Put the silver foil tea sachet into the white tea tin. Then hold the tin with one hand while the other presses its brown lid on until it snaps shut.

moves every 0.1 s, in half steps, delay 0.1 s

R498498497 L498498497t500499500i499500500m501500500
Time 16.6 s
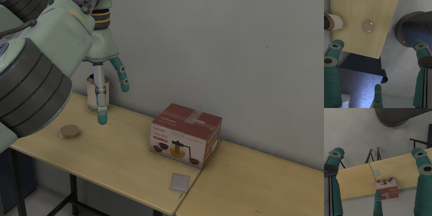C529 R472584407500600500469500595142t500418647i571541647m429541647e461547341 L409579511500600500531500405142t500582647i571459647m429459647e424545447

R494516506507488500500 L506508513502514499500t500491500i492505500m508505500
R488542519519470500500 L515526535503534498500t500488500i490506500m510506500
R483566532531452497500 L528544560508556497500t500493501i497502501m503502501
R480574539539440494500 L537556574511574498500t500494501i491505502m509505502
R478574537541436491500 L537558578513584499500t500502500i497502500m503502500e506530543
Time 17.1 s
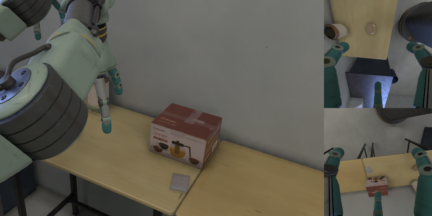C529 R470594413500599515446487584142t500418647i571541647m429541647e469558337 L414586520502600503503503400128t500571648i563464648m437464648e425549453

R477572535544436487500 L534556576513586499500t500500499i499501499m501501499e501524542
R478568533543438482500 L531552572513586499500t500499499i501499498m499499498e495520541
R478566533544438480500 L531550568514586500500t500493501i492504501m508504501e497522540
R481566531543440475500 L533550567515586502500t500484501i479512501m522512501e496524538
R483566530543442471500 L530550566517586504500t500496501i495503501m505503501e494522539
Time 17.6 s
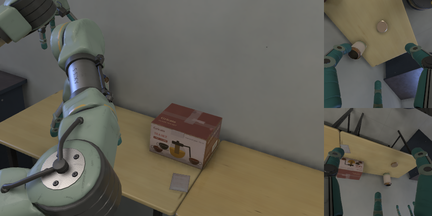C529 R465610422498589546412476541142t500418647i571541647m429541647e480580330 L422599537506599510440512421107t500564648i552470648m448470648e424553462

R483566530545444467500 L532548565518586505500t500505499i508496499m492496499e493522538
R481564531545446462500 L529546565520586506500i513493498e491522539
R480562529545450460500 L529546565521584508500e491524541
R481562531543452456500 L528546563520584509500i503498499m497498499e487526544
R481564531544456453500 L529548565519584512500e485528547
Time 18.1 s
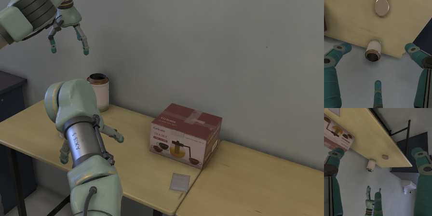C529 R462624430496569572400498497142t500418647i571541647m429541647e483603324 L429610553510598519404514477121t500569647i559466647m441466647e421557471

R483566532545458451500 L531548564520584513500
R483568532545462448500 L533550567522584512500
R483568532544466446500 L533552567523584514500
R479570534545470443500 L531558568524582516500
R480570536546474442500 L531562568524580516500
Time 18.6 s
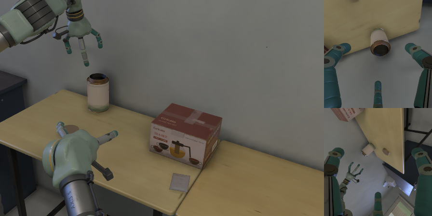C529 R458639439495543590413543475142t500418647i571541647m429541647e480628320 L436622569514595526409502542122t500569647i560466647m440466647e417566483

R478574537545478441500 L528562563522574517500
R478578540545482441500e438638506 L524560553520564516500
R477576538540486444500e428636513 L520552539517552513500
R481568533536490452500e424622515 L514546526513538509500
R486546523525496468500 L509530514509524504500
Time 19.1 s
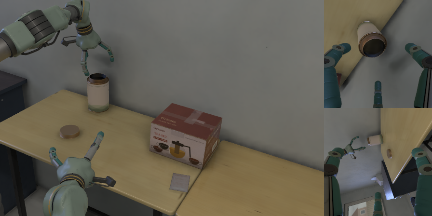C529 R453655448494514599444582485142t500418647i571541647m429541647e467657321 L442636581517593532439485578122t500569647i560466647m440466647e413579493

R493524511513500483500 L502514503504512502500
R497506502506500494500 L499502498503504501500
R499498498
hold
hold
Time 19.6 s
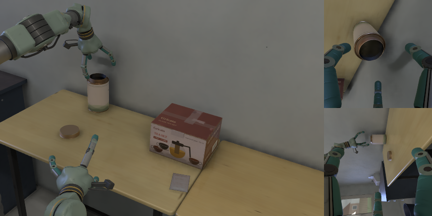C529 R453658450494508599451586490142t500418647i571541647m429541647e462663322 L443639582518593533444482581122t500569647i560466647m440466647e413580494

hold
L497496495
R498494497 L495494492
L496492490
R498494497
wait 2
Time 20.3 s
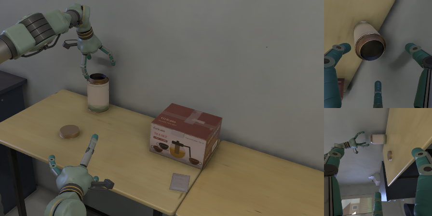C529 R453658450494508599451586490142t500418647i571541647m429541647e462663322 L442638581518593533443482581122t500569647i560466647m440466647e413579493

L498500497t500499500
L502516496t500497500i497502500m502501500
L507538496t500493500i492505501m507504501
L507560496t500499500i498501500m501501500
L502574496t500495501i494503501m506504501
L498574497t500503499i503498499m498499499
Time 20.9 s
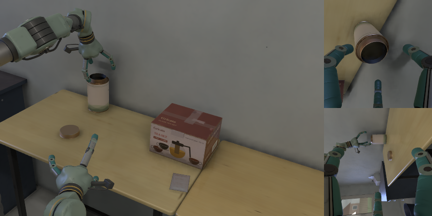C529 R453658450494508599451586490142t500418647i571541647m429541647e462663322 L444646581518593533443482581112t500565647i555468647m444468647e415585494

L497566495t500502499e503536508
R498496497 L497552495
L497540495
L496524498
hold
